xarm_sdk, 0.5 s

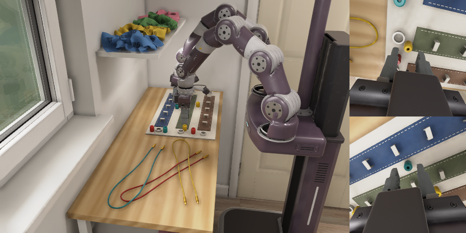R 481 -251 71, 13 -5 -99, -27 -96 1, 36. L 413 -30 70, 0 0 -100, -1 -100 0, 36. Base. Camera 271 1200 713, 13 -88 -46, -99 -15 0
right.set_servo_cartesian([481.2, -251.5, 71.1, 179.5, -8.0, -15.8])
right.set_gripper_position(325)
left.set_servo_cartesian([413.4, -29.7, 69.6, -179.8, -0.2, -0.5])
left.set_gripper_position(325)
base.move(0.0, 0.0, 0.0)

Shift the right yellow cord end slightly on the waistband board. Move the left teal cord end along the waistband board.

right.set_servo_cartesian([479.1, -250.5, 36.0, 180.1, -8.2, -15.9])
right.set_gripper_position(244)
left.set_servo_cartesian([413.8, -31.1, 36.0, -179.7, -0.1, -0.5])
left.set_gripper_position(244)
base.move(-0.1, -0.1, 0.0)
